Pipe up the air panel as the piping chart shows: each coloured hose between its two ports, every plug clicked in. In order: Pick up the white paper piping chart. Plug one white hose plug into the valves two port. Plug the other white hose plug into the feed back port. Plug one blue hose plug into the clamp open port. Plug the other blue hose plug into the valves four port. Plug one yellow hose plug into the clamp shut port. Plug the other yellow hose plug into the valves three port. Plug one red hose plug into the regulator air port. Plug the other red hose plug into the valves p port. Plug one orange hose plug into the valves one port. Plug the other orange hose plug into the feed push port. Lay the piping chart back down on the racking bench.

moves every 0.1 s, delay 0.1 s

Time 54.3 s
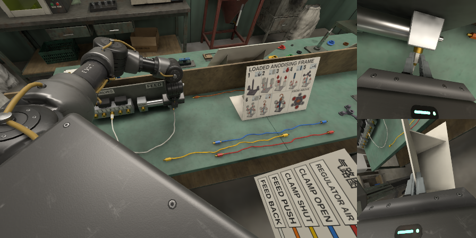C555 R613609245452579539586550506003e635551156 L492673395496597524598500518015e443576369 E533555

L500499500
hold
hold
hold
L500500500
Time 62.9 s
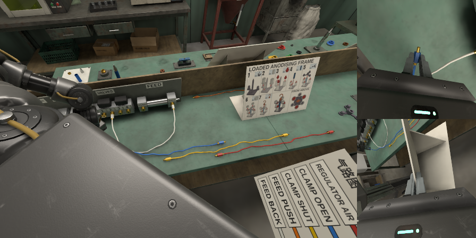C555 R613609245452579539586550506003e636551156 L395668342475597504561512579015e366555328 E533555

L453493534504535496500e472483446
L454493533504533495500e479488453
L460494530504530495500
L468499524503523496500
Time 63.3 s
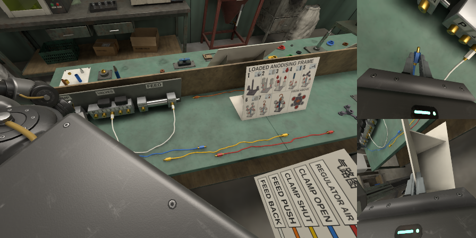C555 R613609245452579539587550506003e636551156 L375665355486597518590505543015e357550310 E533555

L476504520502517498500
L483511515501512498500
L487515513500508499500
L489518509500504499500
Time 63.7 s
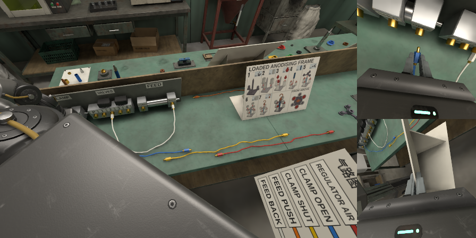C555 R613608245452579539586550506003e635551156 L366667363495597522598500521015e358550312 E533555

L493517507500502500500
L496511503
hold
hold
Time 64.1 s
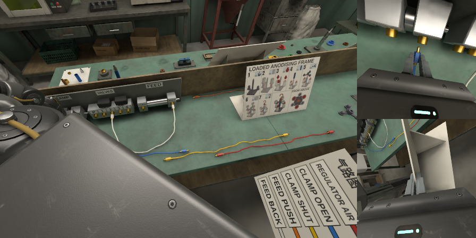C555 R613608245452579539587550506003e636551155 L363673365495597522598500519015e360552316 E533555

hold
L500500500
hold
L502501503
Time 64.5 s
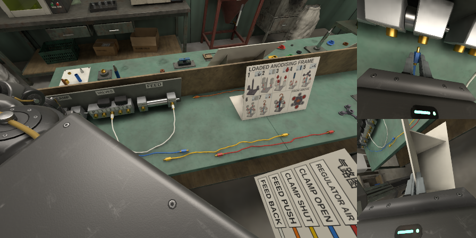C555 R613609245452579539586550506003e635551156 L363673365495597522598501519015e360552317 E533555

L504501505500500499500
L503501507e503500509
L501500507e503498509
L500500507e503499507
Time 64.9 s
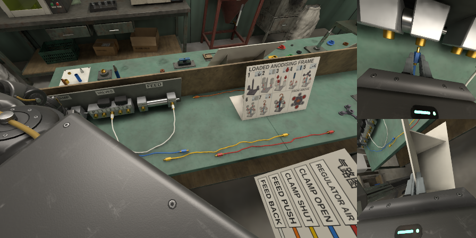C555 R613609245452579539587550506003e636551156 L364673368496597522598500519015e361552320 E533555

L498500507501500501500
L498501510
L497501512502500500500
L497501514502500500500
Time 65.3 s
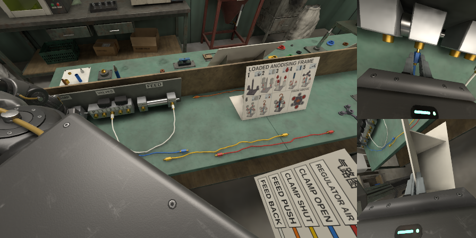C555 R613609245452578539586550506003e635551156 L364673370496597522598500519015e362553322 E533555

L497501515503499501500
L497501515505499501500
L497501511
L499501504503500500500
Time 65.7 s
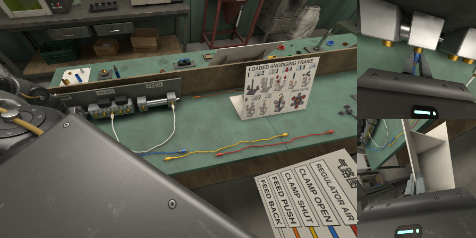C555 R613609245452578539586550506003e635551157 L363673372496597524598500519015e362553323 E533555

L500500499501500500500
L501500498500500500500
L501500498
hold
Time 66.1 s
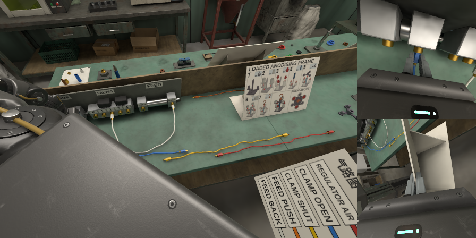C555 R613608245452579539587550506003e636551155 L364673370495597524598500519015e362552320 E533555

hold
hold
L500500500500500500500
hold
hold
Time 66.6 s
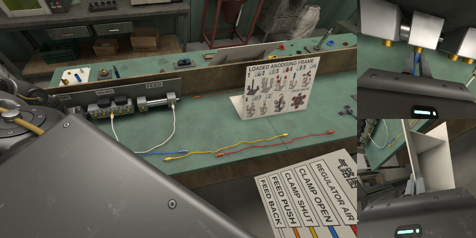C555 R613609245452579539587550506003e636551156 L363673371495597524598500519015e362552321 E533555

hold
L500500499500500500513
hold
hold
hold
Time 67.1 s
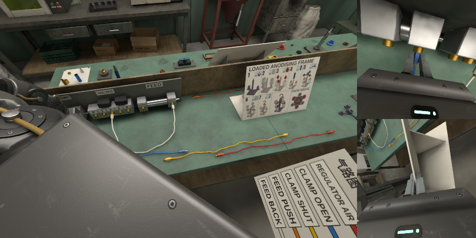C555 R613609245452579539587550506003e636551156 L364673371495597524598500519028e362552321 E533555

hold
hold
L500496499
L501485494
L506475489500501500500
